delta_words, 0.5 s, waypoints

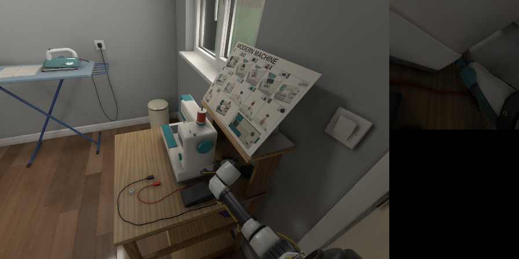R 185 707 551, 21 97 10, 10 -12 99, 30, tips 56 104 74, 27 143 97, 4 154 101, -18 145 97, -40 123 85. Base. Head -33 34. Camera 1415, 2 61 79, 100 -4 0

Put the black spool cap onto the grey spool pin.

R left 4 down 2 near 35 ccw 9 close 2m501496505r500499500l500499501 B500500500 E501500
